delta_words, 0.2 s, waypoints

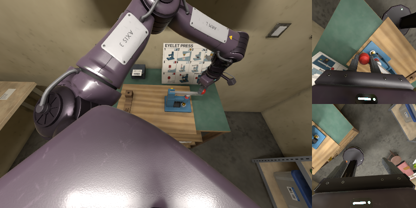R 459 263 17, 0 100 0, 77 0 -64, 110. L 268 482 373, -1 100 -2, -83 -2 -55, 32. Base. Head 40 59. Camera 686, 0 86 51, 100 0 0

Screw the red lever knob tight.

R right 0 tipaway 0 L right 0 tipaway 0 open 17 B500500500
